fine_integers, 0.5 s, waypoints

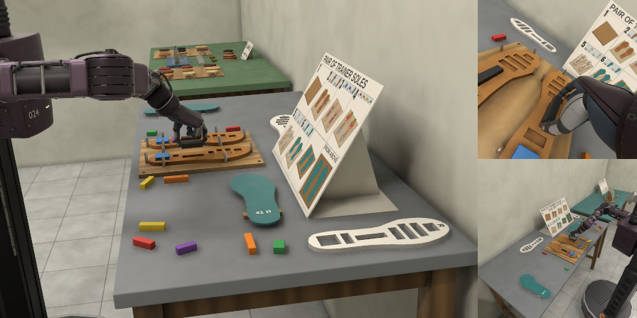R 436 169 60, -6 16 -98, 95 31 0, 34, tips 13 8 105, 12 71 105, 6 38 53, -9 36 47, -18 35 43. Base. Camera 825 -1136 502, -19 92 -34, 98 18 -5
43637,16901,5993,-17548,-24268,-1504,3419,1286,773,10465,1222,7149,10534,558,3754,5265,-886,3586,4695,-1823,3477,4274,0,0,0

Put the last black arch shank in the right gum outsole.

43838,16559,3850,-17281,-24243,-871,1974,1303,1898,10377,1379,5966,10491,559,3756,5257,-904,3607,4665,-1761,3395,4336,-3,19,0
